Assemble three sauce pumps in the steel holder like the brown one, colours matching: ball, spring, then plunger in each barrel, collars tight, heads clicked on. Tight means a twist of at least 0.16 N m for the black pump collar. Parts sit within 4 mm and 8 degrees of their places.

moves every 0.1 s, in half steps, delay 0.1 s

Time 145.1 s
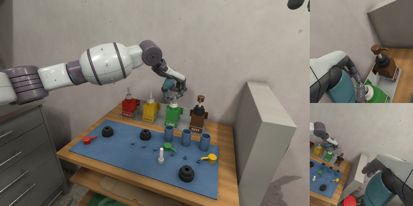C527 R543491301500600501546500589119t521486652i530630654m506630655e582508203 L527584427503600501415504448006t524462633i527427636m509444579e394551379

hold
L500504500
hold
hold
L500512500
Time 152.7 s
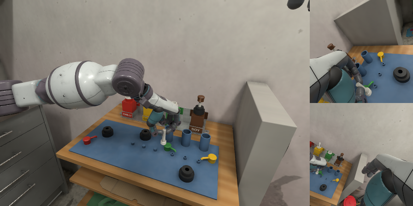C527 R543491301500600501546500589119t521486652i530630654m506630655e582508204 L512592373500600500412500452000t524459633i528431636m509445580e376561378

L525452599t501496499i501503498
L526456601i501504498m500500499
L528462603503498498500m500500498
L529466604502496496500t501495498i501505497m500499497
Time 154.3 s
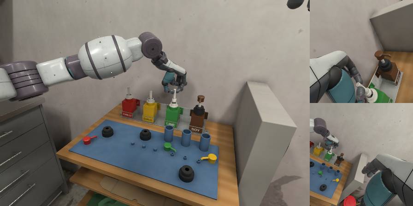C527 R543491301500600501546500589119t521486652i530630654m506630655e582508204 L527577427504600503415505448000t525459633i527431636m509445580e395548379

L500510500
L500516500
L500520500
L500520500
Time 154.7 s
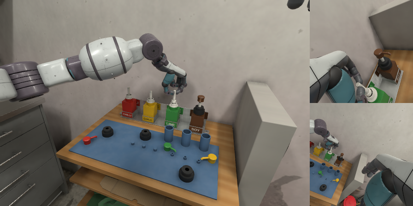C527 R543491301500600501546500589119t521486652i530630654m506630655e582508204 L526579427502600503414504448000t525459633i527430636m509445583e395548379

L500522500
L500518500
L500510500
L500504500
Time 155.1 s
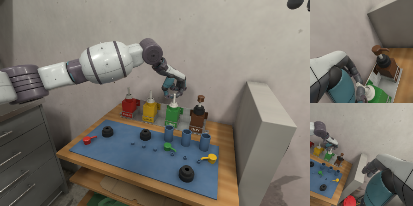C527 R543491301500600501546500589119t521486652i530630654m506630655e582508204 L527583427502600503414504448000t525459633i527430636m509445583e395551379

hold
hold
Lt500499500i500501500
Lt500499500i500501500
Lt500501500i500499500
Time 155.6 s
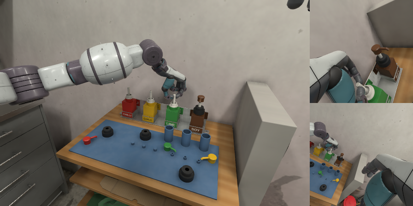C527 R543491301500600501546500589119t521486652i530630654m506630655e582508204 L527583427502600503415504448001t525459633i527430636m509445583e395551379

hold
Lt500502500i500499500
Li500498500
Lt500506500i499494499
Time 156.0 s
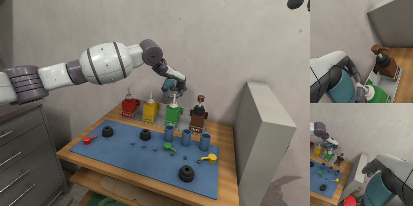C527 R543491301500600501546500589119t521486652i530630654m506630655e582508204 L527583427502600503414504448003t525460633i527429636m509445583e395551379

Lt500505500i499492499m500500505
Lt500502500i499494500m500500507
Lt500499500m500500507
Lt500498500m499500505
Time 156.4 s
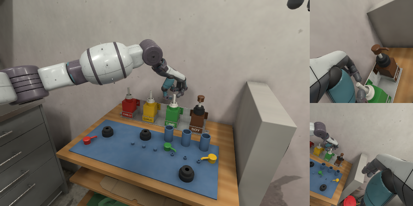C527 R543491301500600501546500589119t521486652i530630654m506630655e582508204 L527583427502600503415504448011t525464633i526421635m509446588e395551379

Lt500498500
Lm500500502
hold
Lm500500501
L500486500
L500464500e503474505
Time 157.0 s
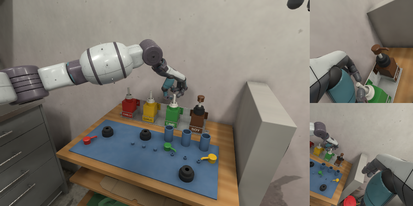C527 R543491301500600501546500589119t521486652i530630654m506630655e582508204 L527583427502600503415504448009t525462633i526421636m509446592e395551379

L500440500
L500428500
L501442497
L500470500
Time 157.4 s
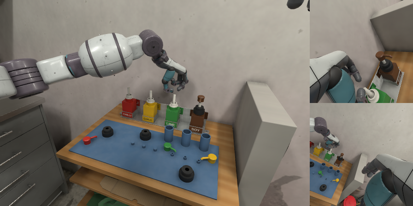C527 R543491301500600501546500589119t521486652i530630654m506630655e582508203 L527573427502600504415504448008t525462633i526421636m508446593e395545380

hold
L499502503
hold
hold
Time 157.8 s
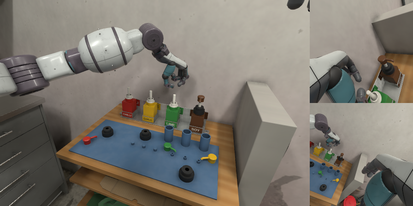C527 R543491301500600501546500589119t521486652i530630654m506630655e582508203 L527569427502600503415504448008t525462633i526421636m508446593e396543380

hold
Lt500504505i499495507m500500505
Lt500516516i497479517m499495525
Lt499535520i499463518m498469551
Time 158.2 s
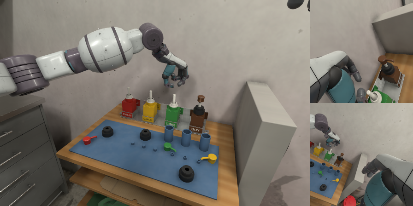C527 R543491301500600501546500589119t521486652i530630654m506630655e582508203 L526569427502600503415504448010t525463634i526420637m508446594e396543380

Lt500543513i503461510m498442553
Lt500530505i504475502m498432534
Lt498517499i505486498m500453511
Lt497508498m500476501
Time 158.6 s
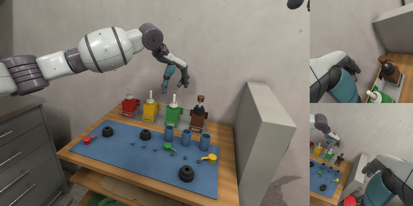C527 R543491301500600501546500589119t521486652i530630654m506630655e582508203 L527569427502600503415504448101t524506654i526376655m506393654e396543380

hold
Li501499500
L500500496t500495501i501502501m500502500
L502494476t500491501i500506501m500506500
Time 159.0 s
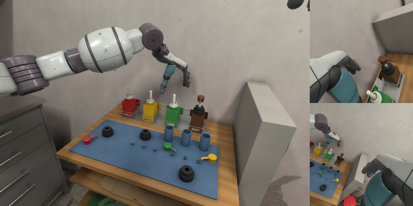C527 R543491301500600501546500589119t521486652i530630654m506630655e582508203 L527569427502600503415504448119t522513652i529370654m506370655e396543380

L502490454498500501500t500488501i500509501m500509500
L504496425498502501500t499489500i500509500m500510500e488502503
L505510405t499489500i500506499m500511500e485510502
L506520395499502503500t500489500i500506499m500511500
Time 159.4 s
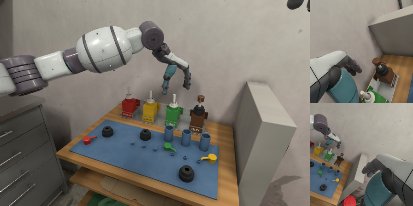C527 R543491301500600501546500589119t521486652i530630654m506630655e582508203 L527568418502600503414503449101t522501653i530381656m506379655e394544380

L505524394497504502500t500489500i500508500m500511500
L504528395t500489500i500510500m500511500
L505532396497502502500t500496500i500511500m500511500e500522496
L505534396t500497500i500510500m500505500e509518495
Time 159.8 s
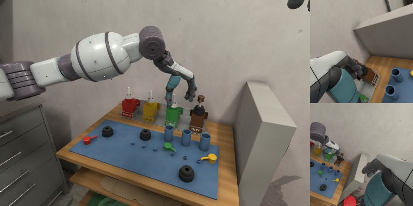C527 R543491301500600501546500589119t521486652i530630654m506630655e582508204 L528573396502600502413503450076t521488653i530391655m506393655e392549380

L506534398497502502500t500498500i500504500m500505500e510522494
L506540398497504502500i500504500m500504500e514528492
L505542401t500497500i500503500e515528491
L505546401498504501500m500501500
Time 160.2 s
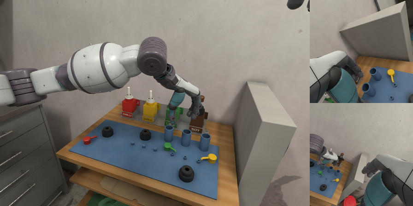C527 R543491301500600501546500589119t521486652i530630654m506630655e582509204 L528580374501600501413501451064t521484653i530399655m506400655e394553379

L504550404t500499500m500501500
L504558411498502504500i500501500
L503564421t500499500
L501566441498502501500e509536485
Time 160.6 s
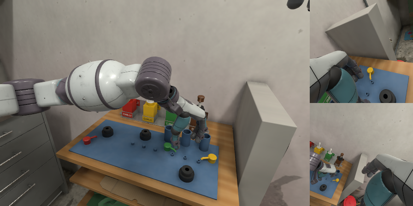C527 R543491301500600501546500589119t521486652i530630654m506630655e582509204 L529591354500600500412500453060t521483653i529402655m506402655e397561376

L500560465e500530488
L500536484
hold
hold
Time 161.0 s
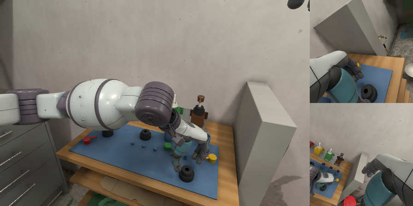C527 R543491301500600501546500589119t521486652i530630654m506630655e582508204 L529602345499600500412499453059t521482653i529402655m506402655e398567373

hold
L502526499
L503550498
L502556499
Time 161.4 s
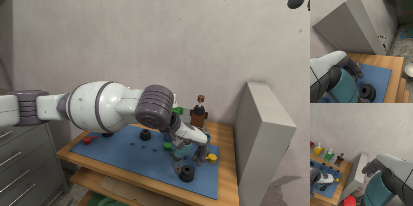C527 R543491301500600501546500589119t521486652i530630654m506630655e582508204 L529606345499600500411499454059t521482653i529402655m506402655e398568373

L501540502
L500524500
L500510500
hold
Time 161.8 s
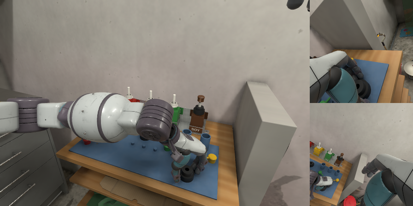C527 R543491301500600501546500589119t521486652i530630654m506630655e582508204 L530613345499600500411499454059t521482653i529402655m506402655e397573371

hold
Lt500499500i500502500m500502500
Lt500495500i500506500m500505500
Lm500505500
Lt500496500i500506500m500505500
Lt500496500i500506500m500505500
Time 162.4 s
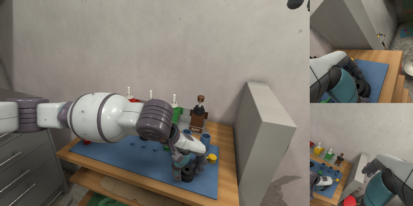C527 R543491301500600501546500589119t521486652i530630654m506630655e582508204 L530613345499600500411499454050t521478653i529407655m506407655e397574371

Li500506500m500505500
Lt500496500i500507500m500505500
Lt500499500i500503500m500501500
Lt501490498i500507498m500503499
Lt501479496i500513497m500505498
Lt502473494i500517495m500508497
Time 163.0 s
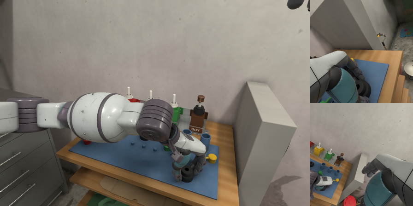C527 R543491301500600501546500589119t521486652i530630654m506630655e582508204 L530613345500600500411499454044t522476653i529412655m506412655e397574371

hold
Lt502473494i500519495m500510497
hold
hold
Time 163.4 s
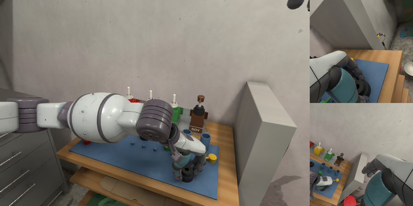C527 R543491301500600501546500589119t521486652i530630654m506630655e582508204 L530613345499600500411499454041t521474653i530413655m506413654e397574371

L499476503500498500500e502482508
L500450507500494500500e507470512
L499428529500482500500e512462512
L498424550500466500500e518462510
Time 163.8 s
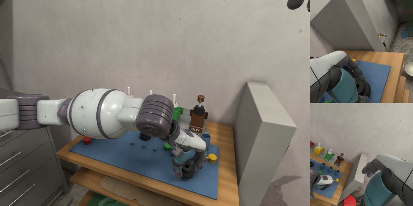C527 R543491301500600501546500589119t521486652i530630654m506630655e582508204 L530608346500600500412500452041t521474653i530414655m506413654e398570372

L499422571500452500500e524460509
L499432583501446502500e529462506
L500438592501440502500e533462504
L497444595501436502500e535464500
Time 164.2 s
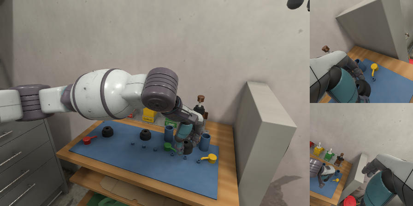C527 R543491301500600501546500589119t521486652i530630654m506630655e582508204 L529593359500600499431499428041t521474653i530414655m506413654e402563374

L496450596501434502500e539460499
L498452597503434501500e536428506
L498458597503436501500t504473493e535396511
L499458599504436502500e537380508
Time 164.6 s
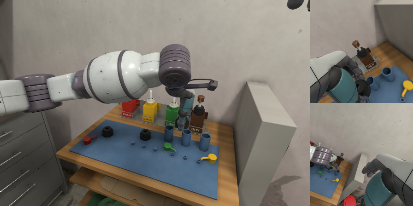C527 R543491301500600500546500589119t521486652i530630654m506630655e582509204 L529582379500600498471498404041t521474653i530414655m506413654e409553374

L496464601502434503500e543384497
L497464598503434501500e547396488
L497466598503434501500e556412477
L497472598503436501500e567436468
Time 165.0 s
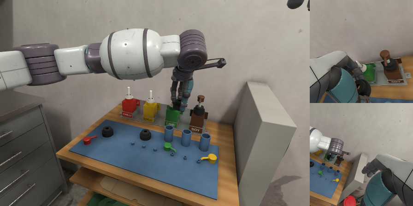C527 R543491301500600501546500589119t521486652i530630654m506630655e582508204 L528574400499600499518499402041t522474653i530414655m506413654e418530374

L499476594503438501500e576462459
L499486587503444501500e586482452
L498504567501456502500
L498514543503470501500
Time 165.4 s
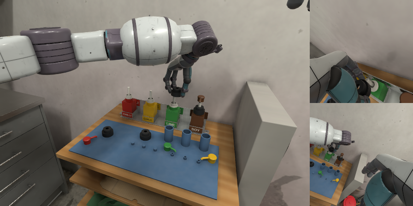C527 R543491301500600500546500589119t521486652i530630654m506630655e582508204 L528569420499600499559500419041t522474653i530414655m506413654e433520366

L499516522503486501500
L500508507503496501500
hold
hold
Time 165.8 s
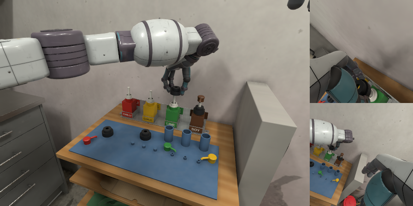C527 R543491301500600501546500589119t521486652i530630654m506630655e582508204 L527571426499600499570500428041t522474653i530414655m506413654e441521361

L498502504502500499500
L496502505
L496504505501500497500
L497504502
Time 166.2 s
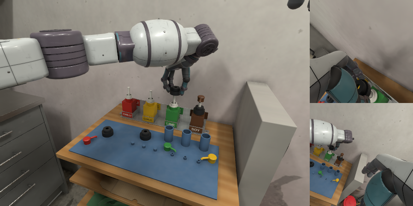C527 R543491301500600501546500589119t521486652i530630654m506630655e582508204 L527571426500600500570500429041t522474653i530414655m506413654e440522362

L497514502
L498526501t501473494m501508498
L498538501
L501540502
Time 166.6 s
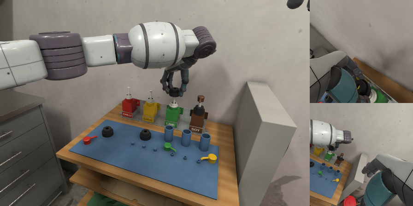C527 R543491301500600501546500589119t521486652i530630654m506630655e582508204 L526574427501600500570500428041t522474653i530414655m506413654e439523363

L501536502
L500530500
L497518499
hold
